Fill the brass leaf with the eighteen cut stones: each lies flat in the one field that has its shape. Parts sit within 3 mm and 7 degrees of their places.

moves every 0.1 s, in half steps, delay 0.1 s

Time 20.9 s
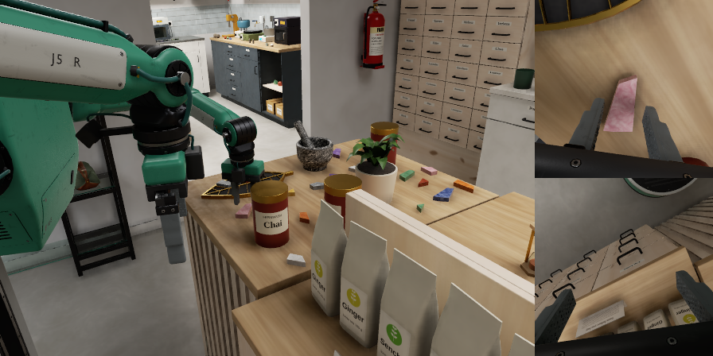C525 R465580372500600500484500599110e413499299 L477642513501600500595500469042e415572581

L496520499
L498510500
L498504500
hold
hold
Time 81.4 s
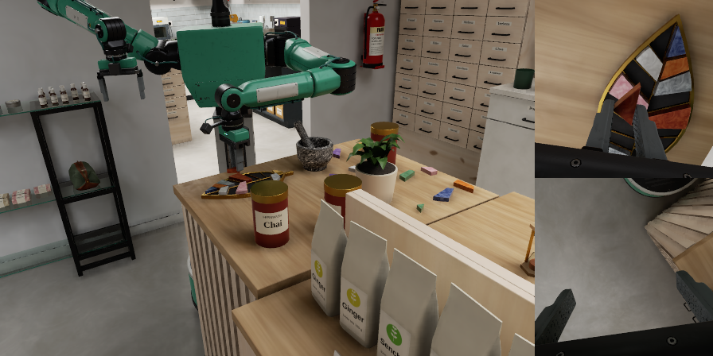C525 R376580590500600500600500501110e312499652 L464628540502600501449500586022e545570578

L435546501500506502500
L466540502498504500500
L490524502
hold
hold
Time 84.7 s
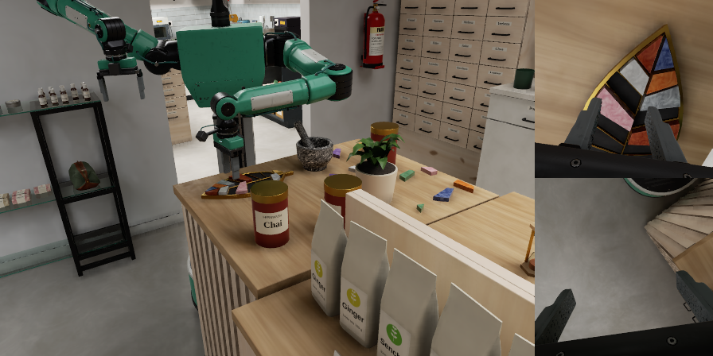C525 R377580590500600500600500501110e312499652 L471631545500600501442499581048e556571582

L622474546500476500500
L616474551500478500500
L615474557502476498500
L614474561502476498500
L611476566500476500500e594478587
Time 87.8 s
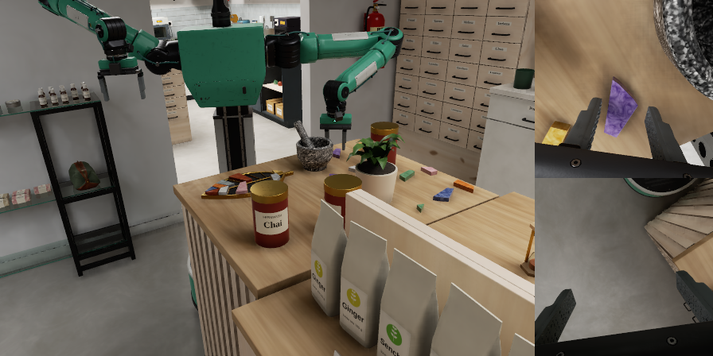C525 R377580590500600500600500501110e312499652 L556642614500600500402500522048e616557677

hold
L500512502
L502522500
L500522500
L500510500
L498504502
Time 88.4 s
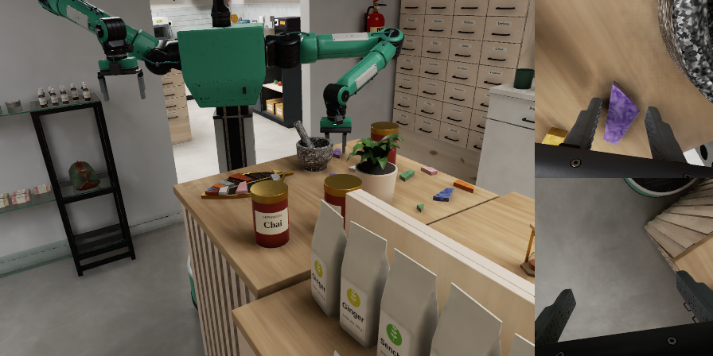C525 R377580590500600500600500501110e312499652 L556646613500600500402500522048e617557675

hold
hold
L500498502498500498460
L500498502498500498460
L500498502500500500462
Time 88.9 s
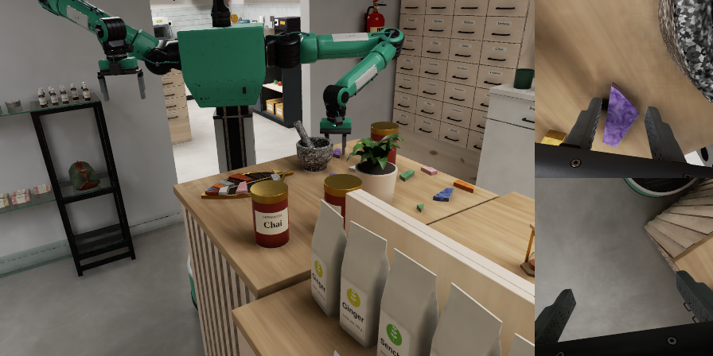C525 R377580590500600500600500501110e312499652 L556646614501600500402501522033e617557676

hold
hold
hold
L498476502
L498448502
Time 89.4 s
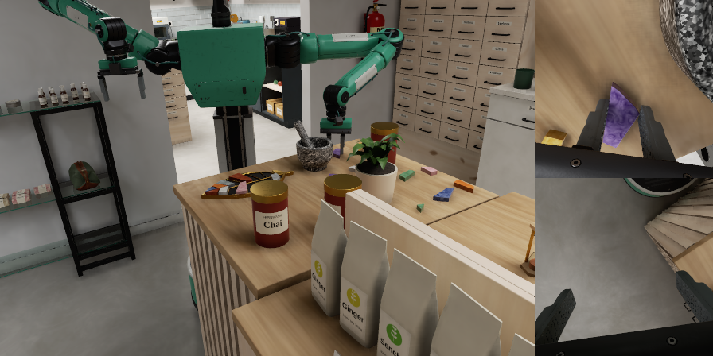C525 R377580590500600500600500501110e312499652 L556646614500600500402500522033e617557676

L498416502
L498394502e498494533
L496388501e500502526
L491394497500506500500
L471402485500524500500
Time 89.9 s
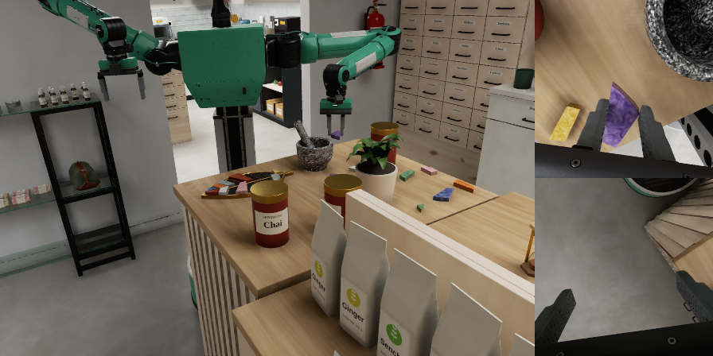C525 R377580590500600500600500501110e312499652 L555622614500600499403501522033e616556683

L449412472502544500500
L435416465500554500500
L428428462500558500500
L418452457500566500500
L404480452500578500500e470502341
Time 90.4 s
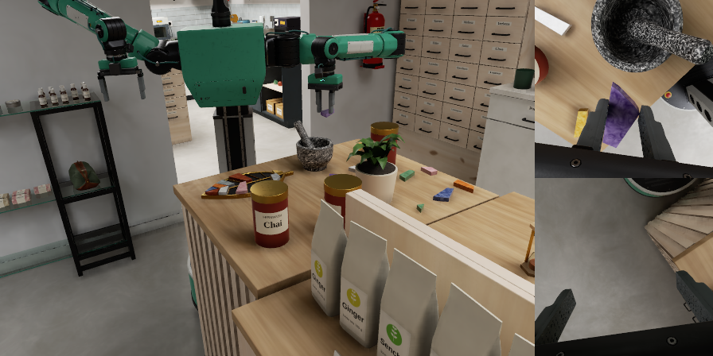C525 R377580590500600500600500501110e312499652 L541601606501600499420501560033e615557656

L395496447500586500500e455500335
L388498442500590500500e439502336
L388498442500590500500e427502346
L391500444500590500500e422504363
L404510452500580502500e424508391
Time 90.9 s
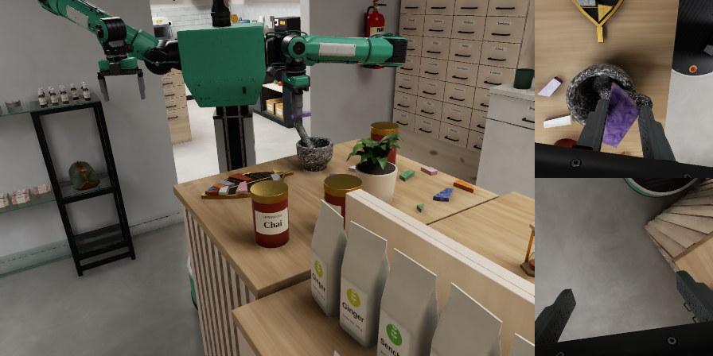C525 R377580590500600500600500501110e312499652 L514600591501600500486501599033e599557616

L418528459498568502500
L433558467498556502500
L444586471498550500500
L447604473500546500500
L447606473500546500500
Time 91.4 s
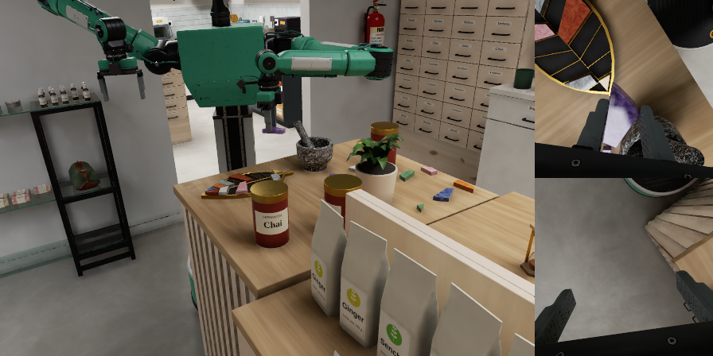C525 R377580590500600500600500501110e312499652 L494614581500600499542501591033e583567599

L449600472500544500500
L455590475498540500500e457540473
L469572483498528500500
L484550491498516500500
L495526497
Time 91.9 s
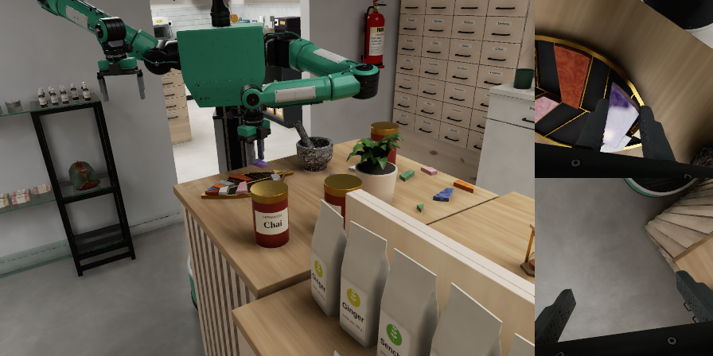C525 R376580590500600500600500501110e312499652 L482637574501600499569500572033e573577592

hold
L503498504500500502500
hold
L500498502500500500500
hold
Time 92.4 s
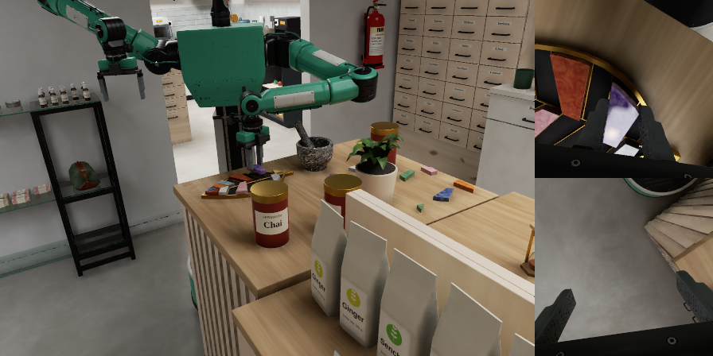C525 R377580590500600500600500501110e312499652 L482639574500600499571501571033e573577593

L500500502
L502508502
L502518502500498502500
L502520502
L502518502
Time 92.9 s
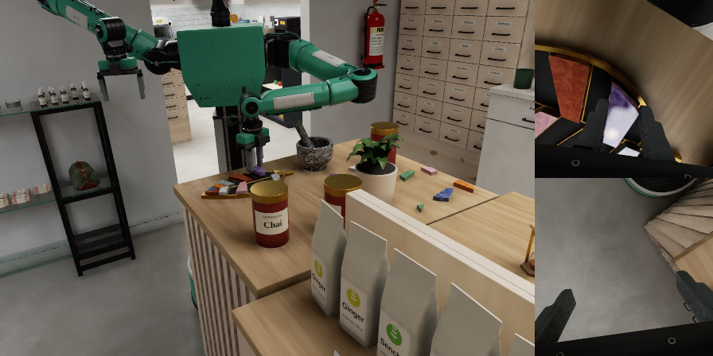C525 R377580590500600500600500501110e312499652 L482641574499600499570501571033e573579593

L500510502
L500504502500500500510
L500500502500500500509
hold
hold
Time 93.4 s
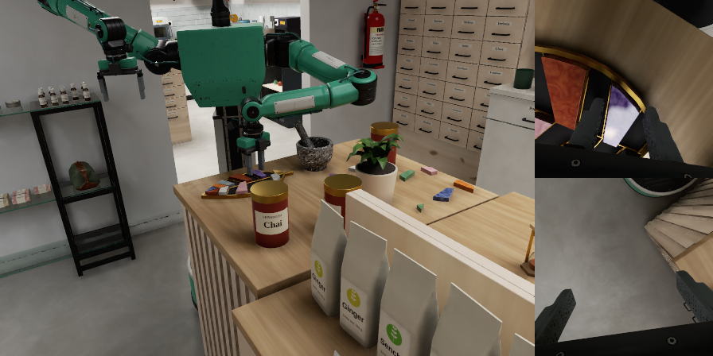C525 R377580590500600500600500501110e312499652 L482644574500600500570501571042e573580593

hold
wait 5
L505476503
L511452502500496500540
L536434500500486500540
L565426501500476500536
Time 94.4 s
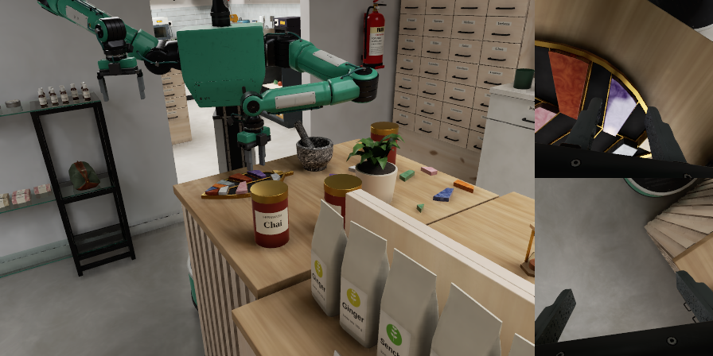C525 R376580590500600500600500501110e312499652 L485636574500600499567501574069e576576594

L584422502500468500500
L589424501500464500500
L595446500500462500500
L604472500502458500500
L616490500502454500500e570480587
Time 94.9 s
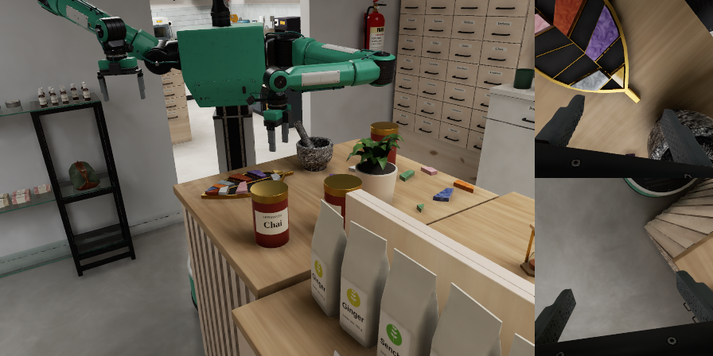C525 R377580590500600500600500501110e312499652 L508620573499600499539501592083e594567611

L622498499500452498500
L624498499500450498500
L626498501500450498500
L626498501500450500500
L624498499500450500500
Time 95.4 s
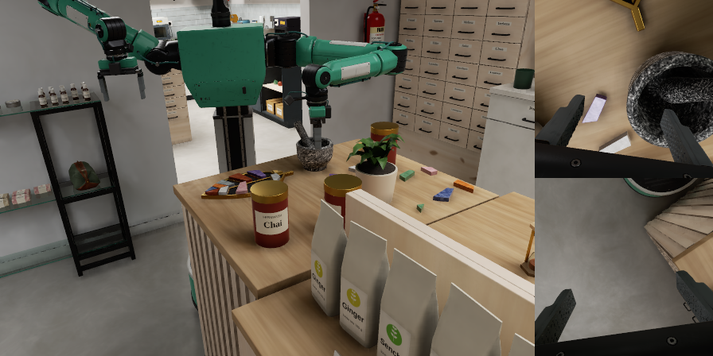C525 R377580590500600500600500501110e312499652 L541620573500600500496500600083e609564636

L622500499500450498500
L613504499500454498500
L593522500500462498500
L565546501500474498500
L537574502500484498500
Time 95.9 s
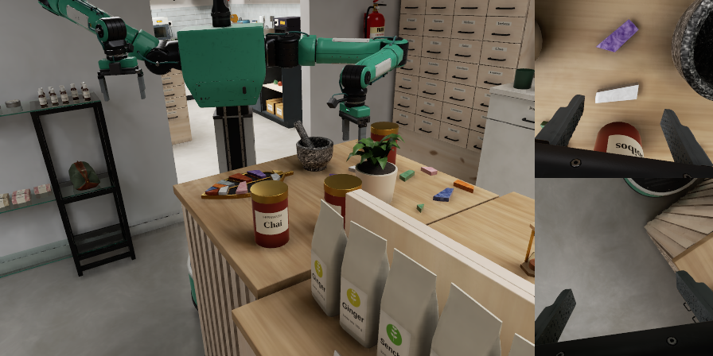C525 R377580590500600500600500501110e312499652 L567625572500600500460500592083e614562652

L516588501e499508494
L504578501
L500552500500500500500
L496526503
hold
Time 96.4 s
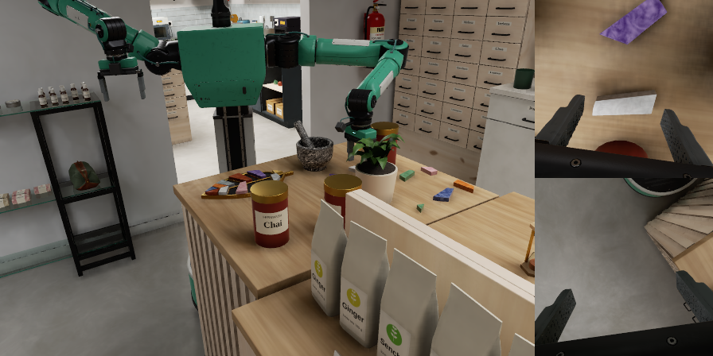C525 R377580590500600500600500501110e312499652 L569642572500600500457500590083e614564650

hold
hold
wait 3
L498496500
hold
hold
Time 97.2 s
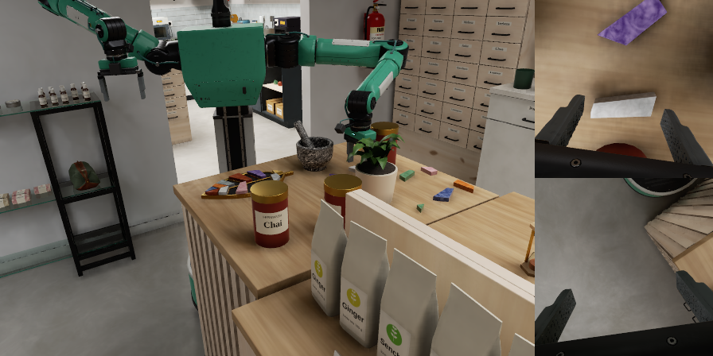C525 R377580590500600500600500501110e312499652 L569642572500600500457500590083e614564650

hold
L498512502
L500522502
L500520502500498500500
L500510502
L498504502
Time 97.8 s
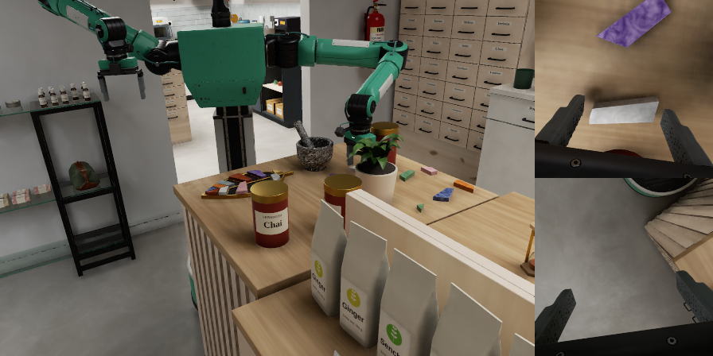C525 R377580590500600500600500501110e312499652 L569645572500600500456500590083e614565650

hold
hold
L498498502500500500460
L498498502500500500460
L498498502500500500460
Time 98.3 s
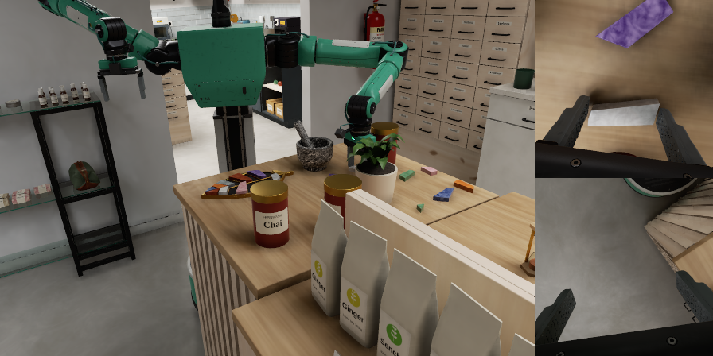C525 R377580590500600500600500501110e312499652 L569646572500600500456500590069e614565650

L500498502498500500490
L500498502498500500490
L500498502500500500490
hold
hold
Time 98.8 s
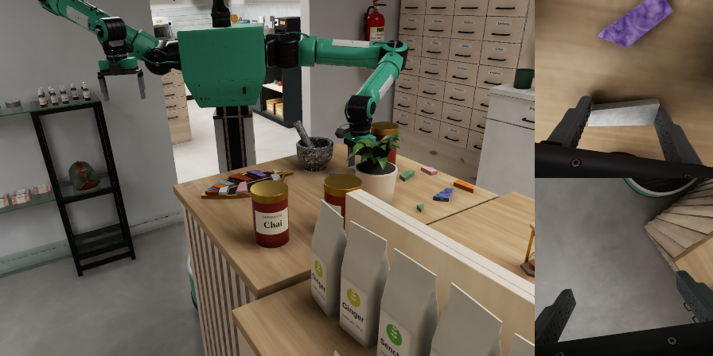C525 R377580590500600500600500501110e312499652 L569646572500600500456500590069e614565650

hold
L498498502
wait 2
L496472501500504500500
L489444498500510500500
L474412492500526500500
L455392487500542500500
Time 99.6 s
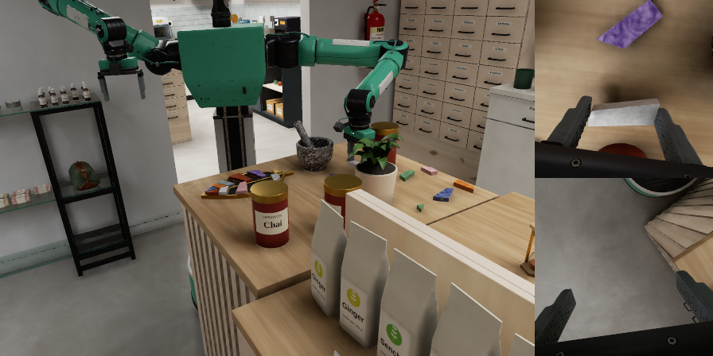C525 R377580590500600500600500501110e312499652 L567636571500600500465500593069e614564650

L444394483500552500500
L440412482500558500500
L426446480500572500500
L411476479500588500500e473500424
L397494481500600500500e462502411
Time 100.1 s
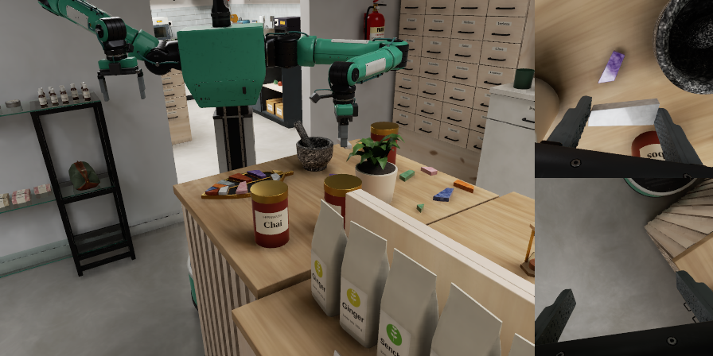C525 R377580590500600500600500501110e312499652 L549618566500600500524500597069e610563637

L394498484500604500500e458504412
L390500489500606500500e452510411
L391500491500606500500e451508415
L390508497500606500500
L392516500500604500500
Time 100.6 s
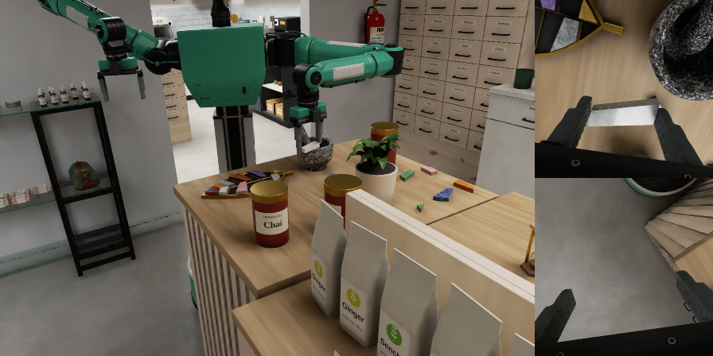C525 R377580590500600500600500501110e312499652 L521618562501600499593499537069e598564615

L394530506500606500500
L392538509500608502500
L391544513500606500500e425520428
L392544519502606500500
L398542522500600500500
